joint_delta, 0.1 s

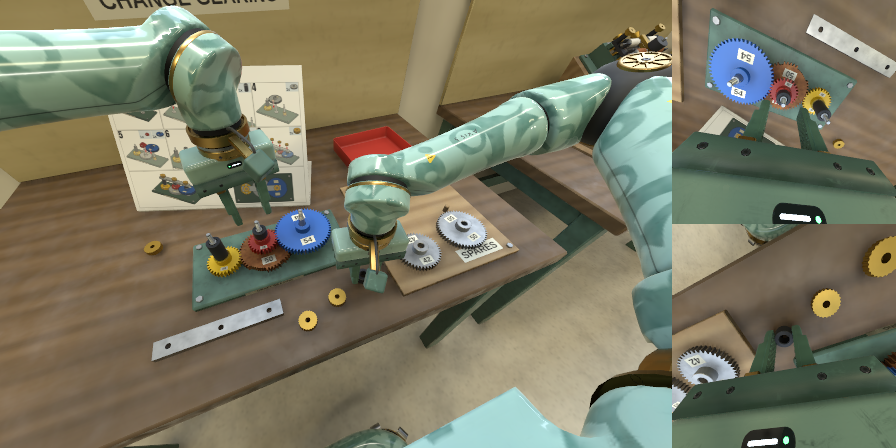R joints 118 42 -111 131 -118 89 -109, 410 -154 11, -1 0 -100, 16 99 0, 24. L joints 125 12 -100 88 -103 101 -127, 528 7 126, 0 -1 -100, -18 98 -1, 39. Torso joints 174. Base. Camera 218 -27 412, 62 -23 -75, -35 -94 0

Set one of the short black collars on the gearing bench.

R493499495499491494505494 L500499500498500500500500 B500500500
